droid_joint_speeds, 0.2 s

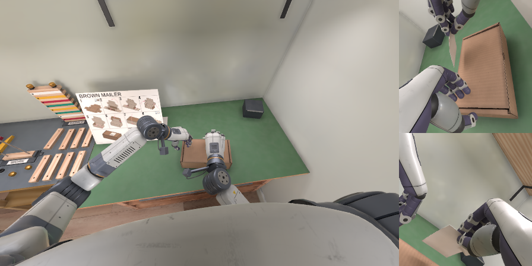R joints -18 8 -36 128 -68 -52 51, 446 -114 198, 69 -21 -70, 71 -3 71, 0, tips 15 41 124, 22 51 126, 4 51 126, -12 45 120, -28 49 110. L joints 36 30 -54 106 57 -67 -17, 461 21 127, 0 0 -100, -30 96 0, 34, tips 14 -22 124, 21 -72 125, 4 -71 125, -12 -72 122, -28 -74 109. Torso joints 773. Base. Head -9 54. Camera 122 -11 704, 58 -9 -81, -15 -99 0

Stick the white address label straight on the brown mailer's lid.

[0.03, 0.03, -0.09, -0.14, -0.19, -0.12, 0.24, 1.00, 0.000, 0.000, 0.000, 0.000, 0.000, 0.000, 0.000, 0.000, 0.000, 0.000, 0.000, 0.000, 0.000, 0.000, 0.000, 0.00, 0.00, 0.00, 0.00, 0.00, 0.00, 0.00, 0.64, 0.000, 0.000, 0.000, 0.000, 0.000, 0.000, 0.000, 0.000, 0.000, 0.000, 0.000, 0.000, 0.000, 0.000, 0.000, 0.002, 0.000, 0.000, 0.00, 0.00, 0.00]
